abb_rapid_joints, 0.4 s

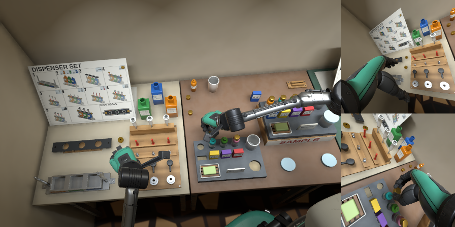R joints 104 29 -106 99 68 -66 73, 529 -32 128, -14 -1 -99, 99 7 -14, 13, tips 15 32 124, 23 58 125, 6 63 125, -10 43 56, -22 42 51. L joints 78 69 -59 109 65 -76 38, 538 295 241, 1 1 -100, -100 0 -1, 96, tips 15 12 123, 21 -106 124, 4 -106 125, -13 -107 122, -28 -104 102. Torso joints 269. Base. Camera 216 294 1056, 45 -23 -87, -53 -84 -6
T_ROB_R: MoveAbsJ [104.5,29.0,-106.5,98.6,67.5,-65.9,73.4], vmax, fine, tool0;
T_ROB_R: g_MoveTo 13.0;
T_ROB_R: Set_thumb [15.5,32.3,123.8];
T_ROB_R: Set_index [23.0,57.9,124.7];
T_ROB_R: Set_middle [5.7,62.6,125.4];
T_ROB_R: Set_ring [-10.2,42.9,55.7];
T_ROB_R: Set_little [-22.0,41.8,51.1];
T_ROB_L: MoveAbsJ [78.1,68.7,-59.5,109.2,65.4,-75.9,38.2], vmax, fine, tool0;
T_ROB_L: g_MoveTo 96.0;
T_ROB_L: Set_thumb [15.1,12.0,123.1];
T_ROB_L: Set_index [21.1,-105.7,124.2];
T_ROB_L: Set_middle [4.0,-106.2,125.3];
T_ROB_L: Set_ring [-12.5,-106.9,121.5];
T_ROB_L: Set_little [-28.1,-104.4,102.2];
Set_torso [269.2];
Set_base [0.0,0.0,0.0];

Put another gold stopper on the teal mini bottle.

T_ROB_R: MoveAbsJ [103.4,29.1,-106.9,100.1,67.3,-67.9,76.8], vmax, fine, tool0;
T_ROB_R: g_MoveTo 0.0;
T_ROB_R: Set_thumb [14.5,40.2,121.8];
T_ROB_R: Set_index [23.0,55.8,124.8];
T_ROB_R: Set_middle [5.6,54.6,122.5];
T_ROB_R: Set_ring [-10.7,42.6,55.9];
T_ROB_R: Set_little [-21.6,41.8,51.1];
T_ROB_L: MoveAbsJ [78.2,68.7,-59.4,109.2,65.4,-75.9,38.2], vmax, fine, tool0;
